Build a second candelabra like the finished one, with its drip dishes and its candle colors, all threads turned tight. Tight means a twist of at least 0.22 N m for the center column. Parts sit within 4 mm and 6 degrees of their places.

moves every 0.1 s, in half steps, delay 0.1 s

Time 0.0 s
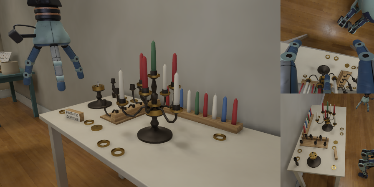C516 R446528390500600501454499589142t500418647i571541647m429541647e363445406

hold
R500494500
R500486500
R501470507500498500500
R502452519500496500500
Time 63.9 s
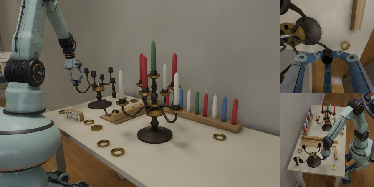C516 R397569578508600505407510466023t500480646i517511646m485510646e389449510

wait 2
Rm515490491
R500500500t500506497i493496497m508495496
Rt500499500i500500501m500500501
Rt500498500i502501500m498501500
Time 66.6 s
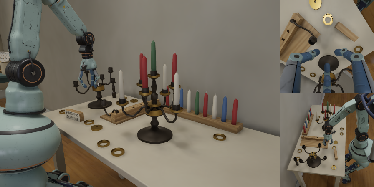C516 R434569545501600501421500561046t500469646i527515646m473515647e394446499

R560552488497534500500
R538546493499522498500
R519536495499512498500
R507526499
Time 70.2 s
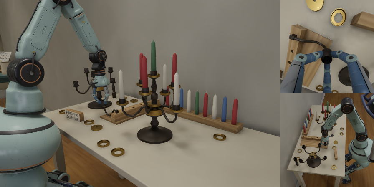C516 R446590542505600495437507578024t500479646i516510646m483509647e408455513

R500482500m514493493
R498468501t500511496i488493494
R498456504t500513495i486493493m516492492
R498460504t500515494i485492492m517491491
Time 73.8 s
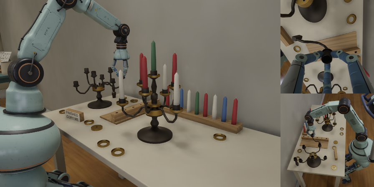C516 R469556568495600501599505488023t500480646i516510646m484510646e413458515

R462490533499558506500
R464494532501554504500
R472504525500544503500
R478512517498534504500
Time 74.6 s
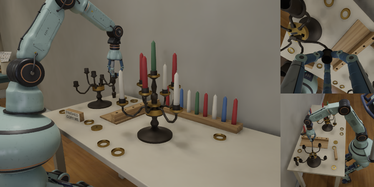C516 R459559577493600503577508437023t500480646i516510646m484510646e411459518

hold
hold
hold
R500502500
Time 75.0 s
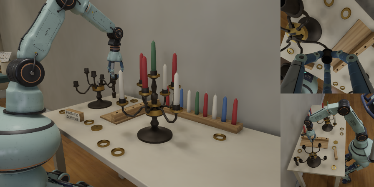C516 R459560577492600503577508437023t500480646i516510646m484510646e412459518

R498506501
R498508501
R500508500
R500508500
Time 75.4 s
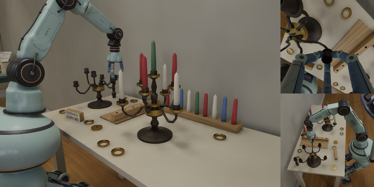C516 R459562577492600503577508437023t500480646i516510646m484510646e412459518

R500506500
R500504500
R499504498
R499506498
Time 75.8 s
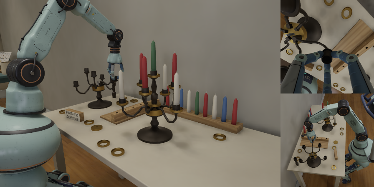C516 R459563577492600503577508437023t500480646i516510646m484510646e412460519

R500506500
R500506503t501514494i484493493m518490490
R498508504
R498510504
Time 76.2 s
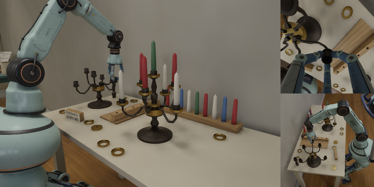C516 R459565577492600503577508437023t500480646i516510646m484510646e413460519

R498510501
R499510498
R499510498
R500510500
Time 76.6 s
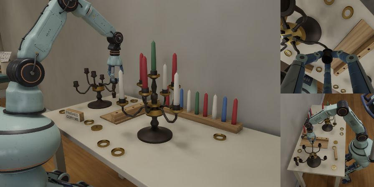C516 R459567578492600503577508437023t500481646i517511646m484511646e413461520

R500510500
R500508500
hold
R500498500t501513493i483492491
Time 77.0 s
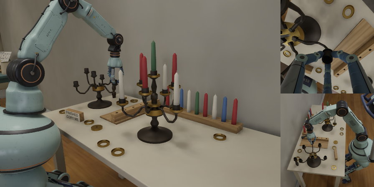C516 R459569578492600503577508437023t500481646i517511646m484511646e414462521

R497498500
hold
Rt501513494i484493493
hold
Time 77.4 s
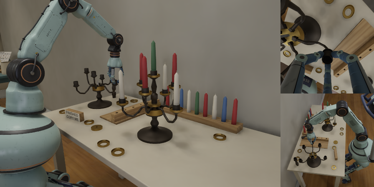C516 R459569577492600503577508437023t500481646i517511646m484511646e414461521

Rt501513494i484493492
Rt501512494i483492492
Rt501506497i492496496m508495496
R498500501t500499500i500500501m500500501
Rt500498500i502501500m498501500
Rt500496500i504502500m497502500
Rt500492500i506502499m493502499
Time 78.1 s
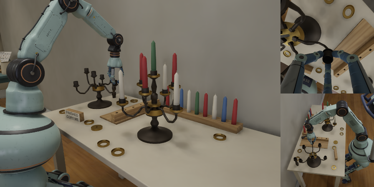C516 R459569578492600503577508437029t500479646i519513647m482513647e414461521

Ri506502499m493502499
Rt500496501i504501500m495501500
hold
R500494500
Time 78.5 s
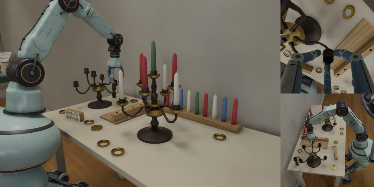C516 R458569578492600503577509437040t500472646i524515646m476515646e414462521

R500486500
R502472496499502498500t500499500
R503458490
R506446475499504498500
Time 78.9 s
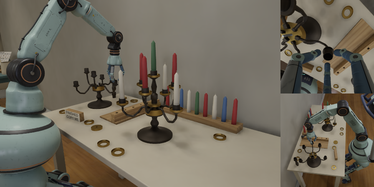C516 R459563577492600503577508436041t500472647i525515646m475515647e412459518

R511436456496508495500
R515442439495512494500
R519462428497514493500
R516486433497512493500
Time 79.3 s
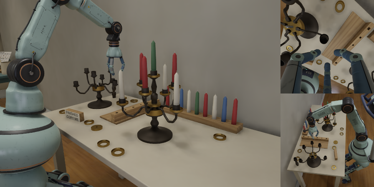C516 R462552564497600502571503430041t500472647i525515646m475515647e407453509

R512506447496510495500
R508518468498506497500
R503524488
R500520497
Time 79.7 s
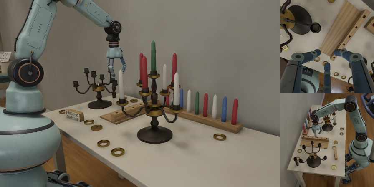C516 R464555556500600500568500427041t500472647i525515646m475515647e405451507

hold
hold
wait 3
R501500502
hold
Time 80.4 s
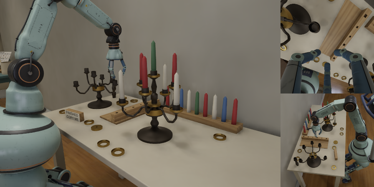C516 R464556556500600500568500427041t500472647i525515646m475515647e406452507

hold
hold
B495502500
B483508500
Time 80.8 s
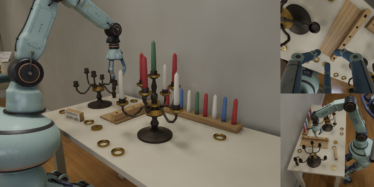C516 R464556556500600500568500427041t500472647i525515646m475515647e405452507

B470515500
B460519501
B460519501
B469514501
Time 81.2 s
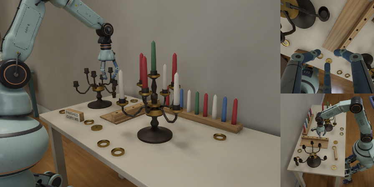C516 R451556548500600500568500427041t500472647i525515646m475515647e396452500

B484507500
hold
hold
hold
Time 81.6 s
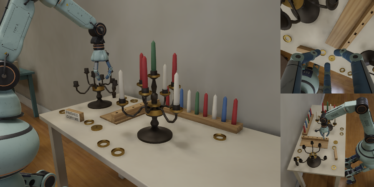C516 R446556545500600500568500427041t500472647i525515646m475515647e388452495

hold
hold
hold
R500492500t500498500i502501500m498501500
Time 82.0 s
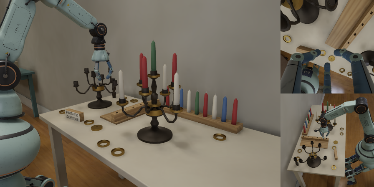C516 R446556545500600500568500427041t500472647i525515646m475515647e388452495

R499486498t500486500i512507500m488507500
R500486490500502500500t500485500i513507500m487507500
R498496478500504500500
R497514461500506500500
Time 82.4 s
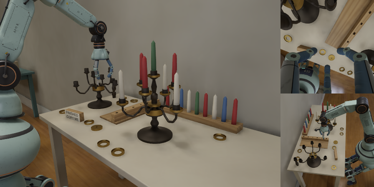C516 R446554543500600500567500426065t500459647i535520647m465520647e387451494

R495534445500510500500
R493562431500514500500
R492580422500514500500
R489590416500514500500
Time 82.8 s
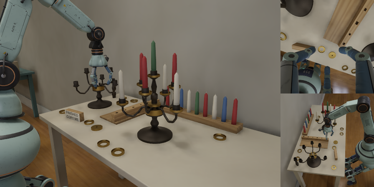C516 R444566528500600501560501420071t500456647i538522647m462522647e387450491

R491590415499514498500
R491590415497516500500
R491590418498516501500
R492586432500512500500
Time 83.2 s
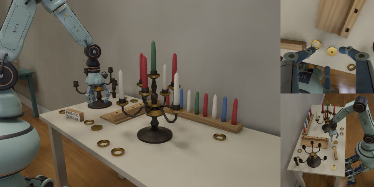C516 R443584512499600500552500414071t500456647i538522647m462522647e392452491

R492580445499510498500
R496566463499506498500
R497552477
R498536488500502500500
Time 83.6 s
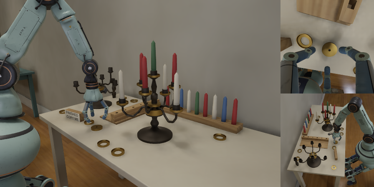C516 R442601501500600500546500411071t500456647i538522647m462522647e406460494

R499522498
R500510500
hold
R500500500
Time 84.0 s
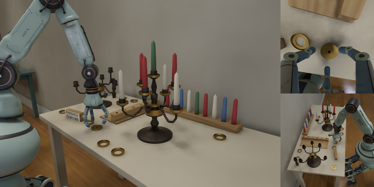C516 R441604501500600500545500411071t500456647i538522647m462522647e409462495

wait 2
R503504500
R507506499
R507508499
R507508499
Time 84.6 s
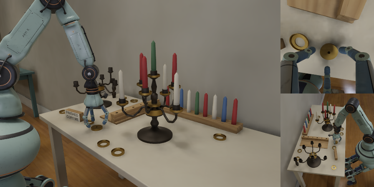C516 R442605501499600500545500411071t500456647i538522647m462522647e410463495

R506508498
R503508498
R500508500
R500508500
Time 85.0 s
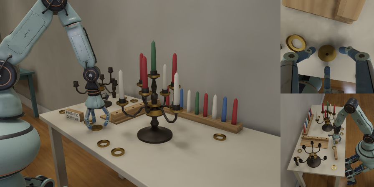C516 R443607500500600500545500411071t500456647i538522647m462522647e412464495

R500508500
R500508500
R500508500
R500508500
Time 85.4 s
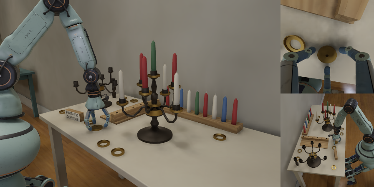C516 R443609500500600500545500411071t500456647i538522647m462522647e413465496

R500508500
R500506500
R500506500
R500506500
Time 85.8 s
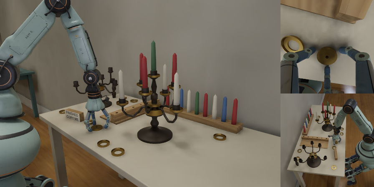C516 R443610500500600500545500411071t500456647i538522646m462522647e414466496

R500500500
hold
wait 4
R498502501
R498502501499498498500t500505500i496498500m504498500
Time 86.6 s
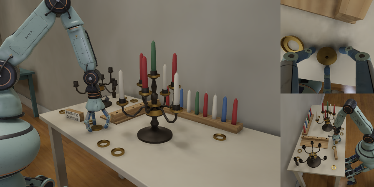C516 R443610500500600500545500411072t500456647i538522646m462522647e414466496

hold
R498502501500500500500t500505500
Rt500505500i496498500m504497500
Rt500505500i496498500m504497500
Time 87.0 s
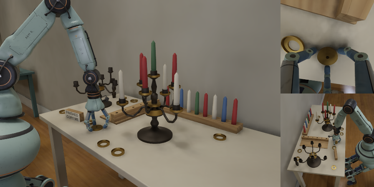C516 R443610501500600500546500411063t500460647i534520646m466520647e414466497

Rt500506500i496498500m504497500
Rt500506500i496497500m504498500
Rt500506500i496497500m505498500
Rt500506500i501500500m500501500
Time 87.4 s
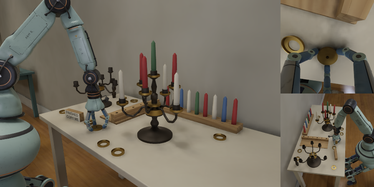C516 R443610501500600500546500411055t500465647i531518647m469518647e414466497

Rt500503499i497498499m504498499
R502504499t500508497i490494497m510494497
Rt500512495i483490494m517490494
R502500499t500514496i482490494m518490494
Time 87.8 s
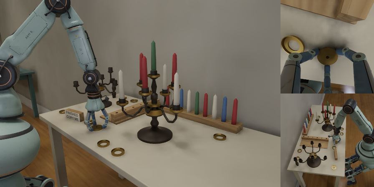C516 R443610500500600500546500411052t500467646i530517646m470517646e414466497

R500490500t500513496
R500480500
R500474500
R500474500
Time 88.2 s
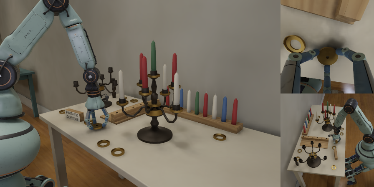C516 R443607500500600500546500411052t500468646i530517646m470517646e411464495

R500484500
hold
hold
R501492502
R501482504
